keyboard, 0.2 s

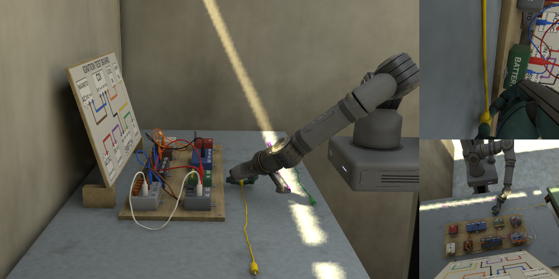R 91 462 1270, 0 64 77, -100 0 0, 3, tips 15 27 90, 15 48 92, 6 37 54. Base. Camera 470, 0 26 97, 100 -1 0

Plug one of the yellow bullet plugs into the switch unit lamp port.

> d1 r7 x3
